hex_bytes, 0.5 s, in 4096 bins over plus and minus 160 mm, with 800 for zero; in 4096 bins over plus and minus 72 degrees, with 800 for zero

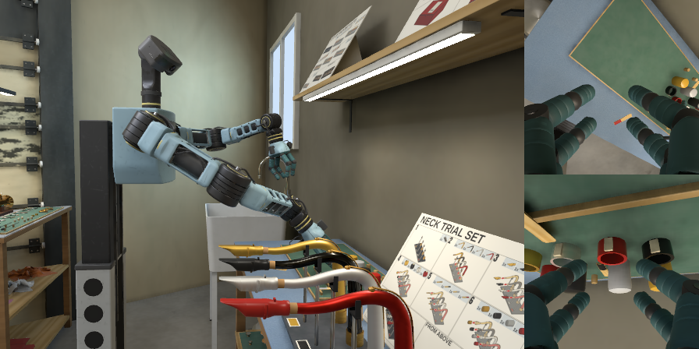R 238 357 1250, 68 73 -5, 8 0 100, 45, tips 18 -31 131, 19 31 131, -19 31 131, -19 -31 131. L 93 112 1588, 27 96 -7, 71 -25 -66, 30, tips 18 23 131, 19 -23 131, -19 -23 131, -19 23 131. Base. Camera 427, 0 7 100, 100 -1 0

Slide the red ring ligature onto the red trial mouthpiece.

7F97FE9D07FB8047F5AC88018428008007B88038007CB800800841801800800800800800800BA0800800800800800800800800800800800800800800800
